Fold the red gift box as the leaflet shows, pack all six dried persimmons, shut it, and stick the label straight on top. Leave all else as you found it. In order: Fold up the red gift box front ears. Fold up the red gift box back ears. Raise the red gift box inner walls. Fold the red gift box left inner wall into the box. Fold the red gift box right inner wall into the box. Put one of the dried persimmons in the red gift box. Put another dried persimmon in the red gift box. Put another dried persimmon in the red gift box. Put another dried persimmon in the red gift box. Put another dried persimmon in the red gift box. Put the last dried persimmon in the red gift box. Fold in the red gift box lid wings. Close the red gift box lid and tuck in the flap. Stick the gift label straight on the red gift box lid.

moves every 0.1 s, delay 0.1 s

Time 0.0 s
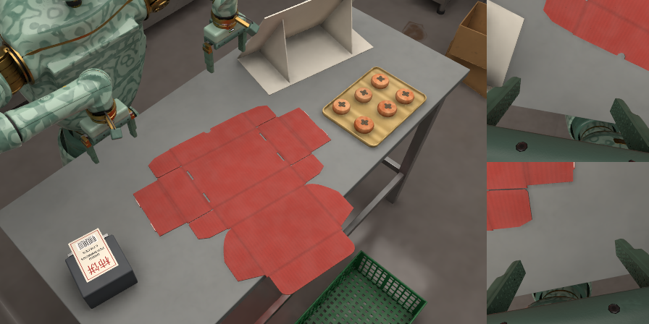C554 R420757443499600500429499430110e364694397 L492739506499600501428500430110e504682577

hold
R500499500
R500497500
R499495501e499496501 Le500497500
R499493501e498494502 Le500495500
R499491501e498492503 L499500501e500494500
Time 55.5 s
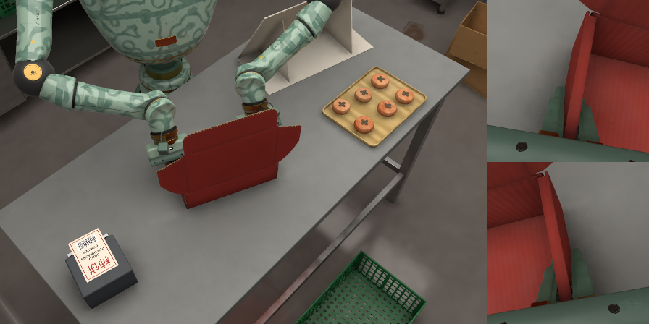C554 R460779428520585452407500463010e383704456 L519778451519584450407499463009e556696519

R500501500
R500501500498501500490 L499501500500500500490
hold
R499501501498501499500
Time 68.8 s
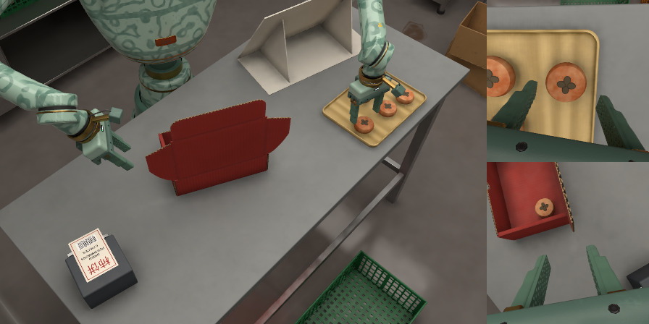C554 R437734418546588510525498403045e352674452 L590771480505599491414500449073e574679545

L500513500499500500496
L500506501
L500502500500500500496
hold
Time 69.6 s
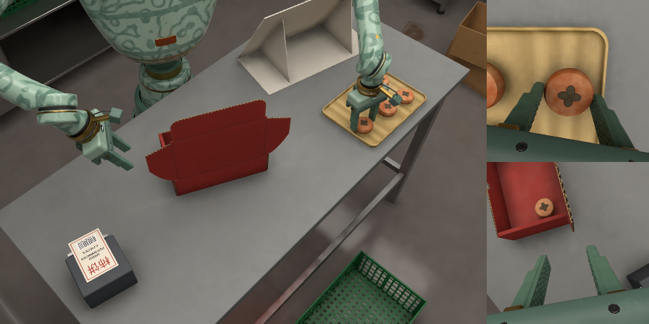C554 R436734418546588510525498403045e352674452 L590778480505599491414499449057e572682543

L499500500500500500496
hold
L500500500500500500496
L500500500500500500505
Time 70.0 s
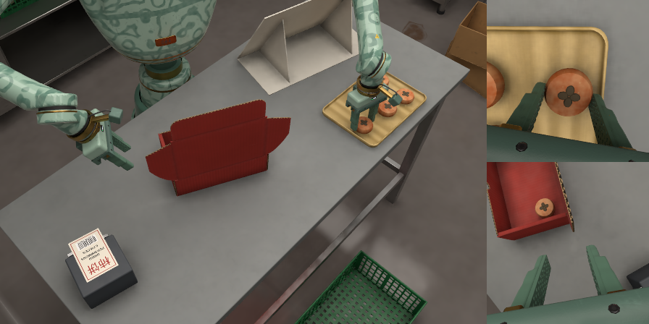C554 R436734418546588510525498403045e352674452 L590778480504599491414499449054e572682543

L500497500
L500485501e504489504
L497471501500501499500
L483460501499502499500
L466456502498504499500
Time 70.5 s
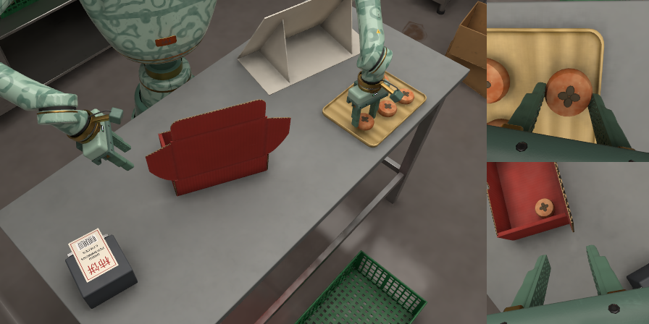C554 R437734418546588510525498403045e352674452 L590773480505599491414500449053e574679545

L449464503498507499500
L438475503498508499500
L432481502497509499500
L430483501497509500500
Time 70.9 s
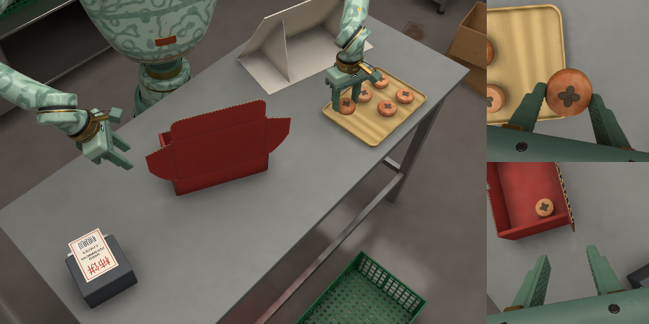C554 R436734418546588510525498403045e352674452 L571758481506599487410500457053e576672553

L429485497497507500500e498498482
L429488492498505500500
L430492486499503500500
L431496481500502500500
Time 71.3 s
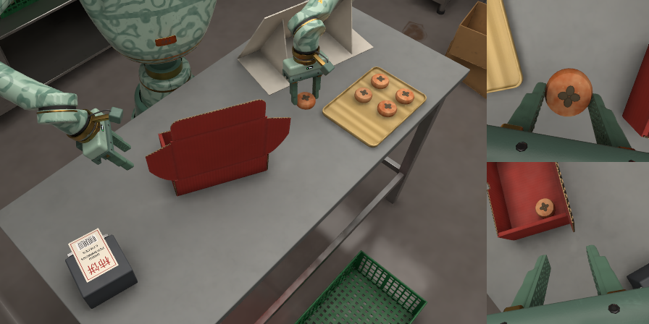C554 R437734418546588510525498403045e352674452 L542752480506598482406500466053e575671546

L432498479
L432499478
L432499477
L432499477499500501500
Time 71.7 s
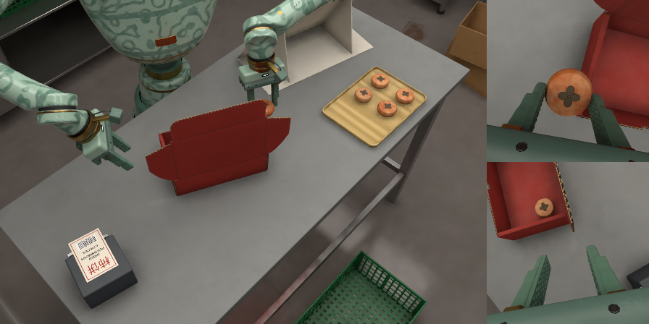C554 R437734418546588510525498403045e352674452 L514751472506598482405500467053e566675522

L432499478499500501505e452503448
L433499478
L433499478
L436502478
